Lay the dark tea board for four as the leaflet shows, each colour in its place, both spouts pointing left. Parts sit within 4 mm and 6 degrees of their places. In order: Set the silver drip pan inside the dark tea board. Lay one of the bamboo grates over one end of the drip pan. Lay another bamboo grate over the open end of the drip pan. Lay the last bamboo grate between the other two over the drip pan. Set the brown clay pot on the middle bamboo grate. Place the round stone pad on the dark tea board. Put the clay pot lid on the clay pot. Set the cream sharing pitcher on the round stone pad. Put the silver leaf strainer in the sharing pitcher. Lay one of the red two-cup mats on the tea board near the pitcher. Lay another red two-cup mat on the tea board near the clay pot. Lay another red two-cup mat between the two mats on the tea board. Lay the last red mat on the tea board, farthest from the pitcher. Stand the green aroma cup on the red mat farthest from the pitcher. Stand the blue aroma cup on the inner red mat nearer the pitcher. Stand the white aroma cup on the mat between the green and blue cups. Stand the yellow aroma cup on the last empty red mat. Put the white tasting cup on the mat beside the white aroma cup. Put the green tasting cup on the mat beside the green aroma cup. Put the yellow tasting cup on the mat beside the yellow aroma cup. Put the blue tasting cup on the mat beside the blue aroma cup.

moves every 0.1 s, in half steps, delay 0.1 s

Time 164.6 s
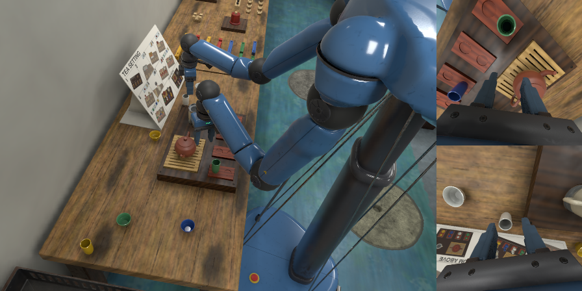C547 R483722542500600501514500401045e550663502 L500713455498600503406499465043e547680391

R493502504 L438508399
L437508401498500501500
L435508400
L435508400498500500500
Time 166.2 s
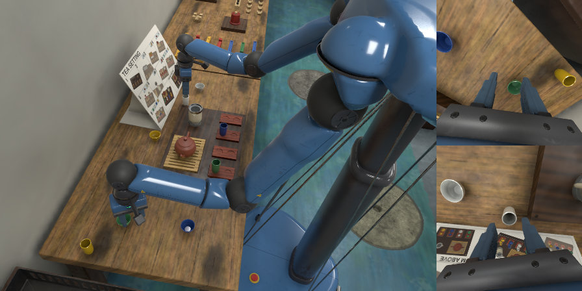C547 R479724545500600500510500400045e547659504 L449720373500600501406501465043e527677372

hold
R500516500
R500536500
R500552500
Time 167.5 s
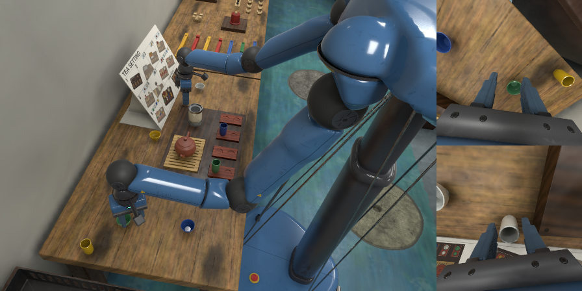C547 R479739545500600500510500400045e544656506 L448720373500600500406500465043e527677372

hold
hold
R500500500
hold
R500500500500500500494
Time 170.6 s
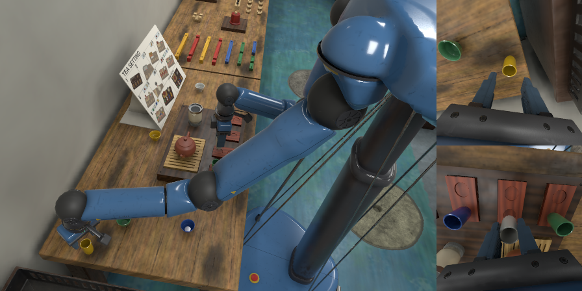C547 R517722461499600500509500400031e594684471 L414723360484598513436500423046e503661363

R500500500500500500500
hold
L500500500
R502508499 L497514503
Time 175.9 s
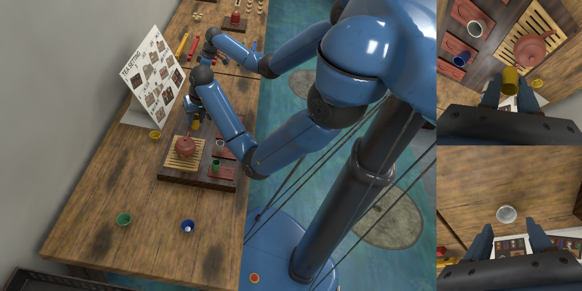C547 R496726573480598503484500401060e563665513 L494701470494598519405500470030e541677400

L572522595500514500500
L570528595500514500500
L570536595502514500500
L565544589502514499500
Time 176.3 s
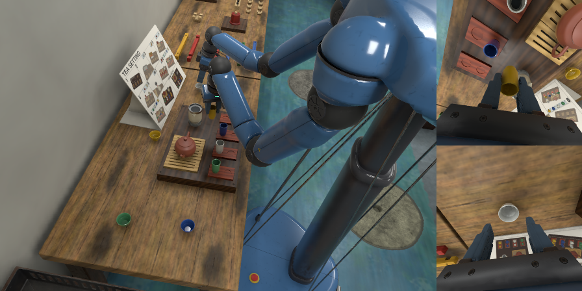C547 R496726573480598504484500401060e562665513 L510706491495598519402499480030e545673411

L561552582502514499500
L548554565502510500500
L528552537502506500500
L512540517
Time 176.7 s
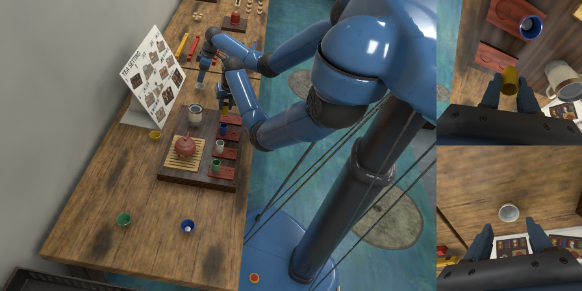C547 R496726574480598504484500401060e562665513 L523717509497598520401500489030e548668421

L503520505
hold
hold
hold
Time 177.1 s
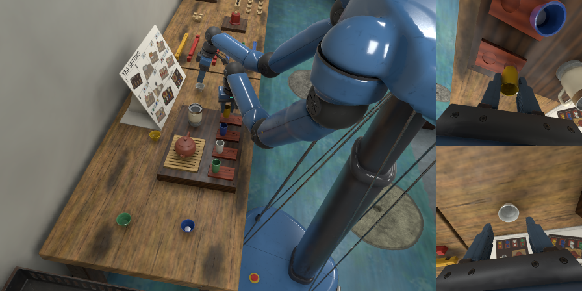C547 R496726573480598504484500401060e562665513 L525723511498598521400500490030e548667422

R496518501 L500508500
R494538501 L500518500
R494552501 L498520500
R493556503 L498514500
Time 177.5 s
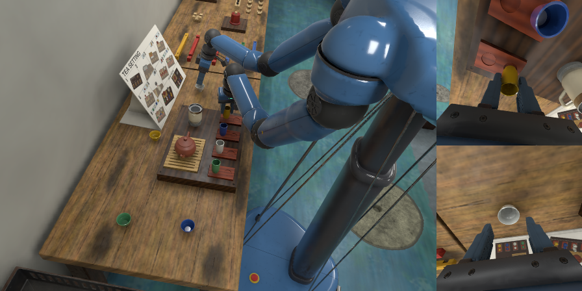C547 R495731574480598503484500401060e561664514 L525725511498598521400500490030e548667422

R496546501 L500506500
R498530500
R500512498
hold
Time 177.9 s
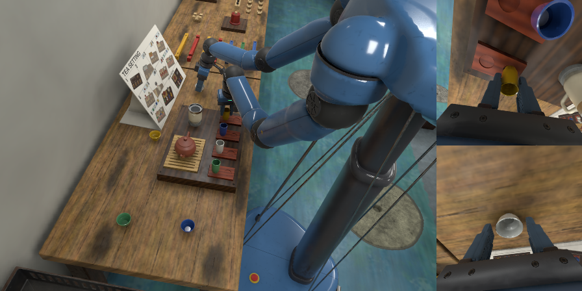C547 R494741574480598504484500401060e559661516 L525727511498598521400500490030e548667422

hold
R500500500500500500481
L500500500
hold
R500500500
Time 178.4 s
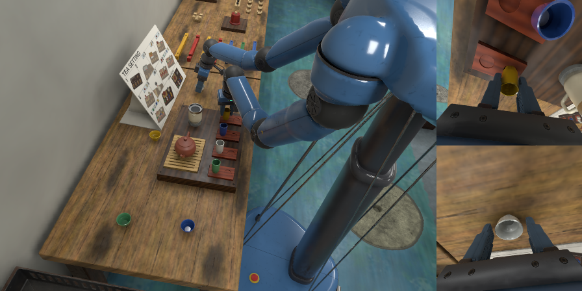C547 R494741574480598504484500401060e559661516 L525727511498598521400500490030e548667422

hold
hold
hold
R500500500500500500493
R500500500500500500504
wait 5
L500500500500500500513
hold
hold
hold
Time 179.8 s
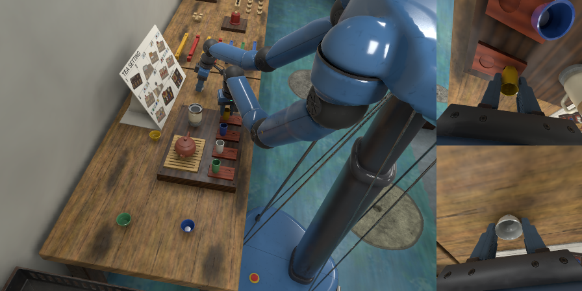C547 R494741574480598504484500401045e559661516 L525727511498598521400500490030e548667422

hold
hold
R500494500 L500492500
R502482499 L500480500
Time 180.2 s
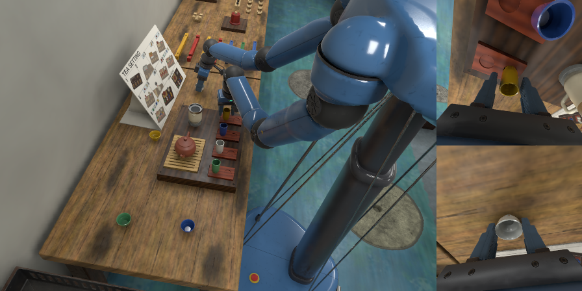C547 R494741574480598504484500401045e559661516 L525727511498598521400500490043e548667422

R514468491 L499466498
R537456476500498500500 L497452493
R559452460500496500500 L490444481500498500517
R576456446500496500500 L471444456498492500500
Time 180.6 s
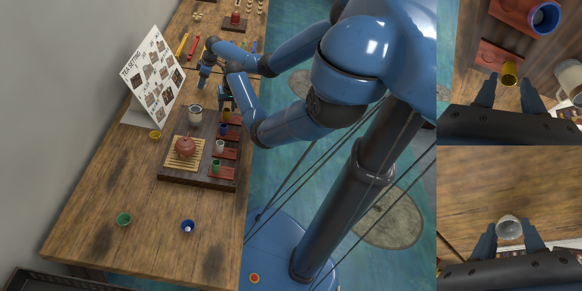C547 R498735571480598504484500401045e564667511 L524720511498598521400500490043e548667422

R588460432498494500500 L453450431496486499500
R588468422498494500500 L438460413496484499500
R586474415498494500500 L429472401494484499500
R582478406500492500500 L428482397494482499500
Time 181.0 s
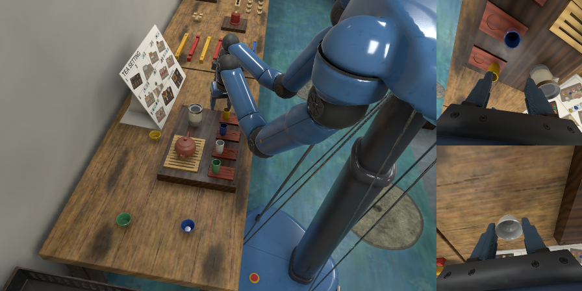C547 R516726557479598503488500401045e580678496 L515709497496598519402500482060e546672414

R577484401500492500500 L428488397494480499500
R566488394498492500500 L426496394494480499500
R555488388499492498500 L426500394494482499500
R544490383499492498500 L426504396494482499500
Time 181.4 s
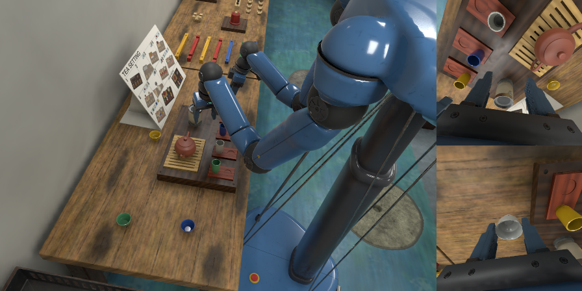C547 R532722536479598502494500400045e597684477 L499706474496599515405501468060e542676403

R533494378498492500500 L426508396492480498500
R519498375500492500500 L426510396492480498500
R507500376500492500500 L426514396494482499500
R495502375498492501500 L428516397494482499500
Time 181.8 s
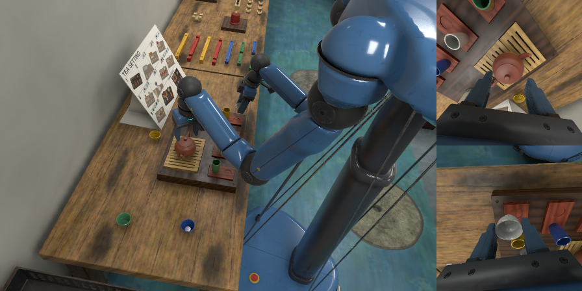C547 R540720509480598501499501400045e614683463 L483707452496599510411501455060e539678394

R484504375498492501500 L428520397494482499500
R474506377498492500500 L427524399494482499500
R465508381498492500500 L429526401494482499500
R459512387498494501500 L429530401497482497500
